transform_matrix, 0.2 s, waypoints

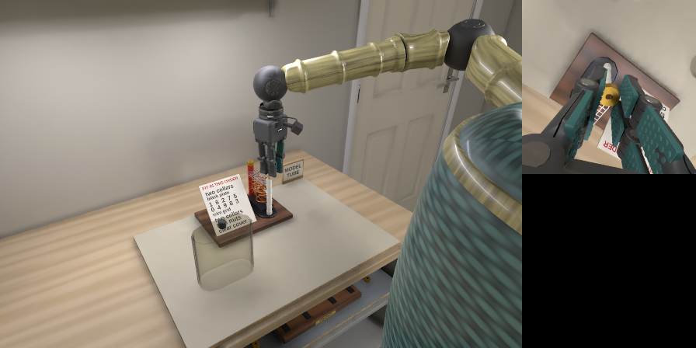R 684 87 198, 0 0 -100, -53 85 0, 17. Base. Camera -105 398 648, 82 -29 -49, -34 -94 -2
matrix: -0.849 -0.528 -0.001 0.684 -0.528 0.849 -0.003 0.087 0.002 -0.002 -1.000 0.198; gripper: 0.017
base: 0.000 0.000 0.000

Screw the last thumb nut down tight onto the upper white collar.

matrix: -0.849 -0.528 0.001 0.691 -0.528 0.849 0.006 0.090 -0.004 0.004 -1.000 0.191; gripper: 0.013
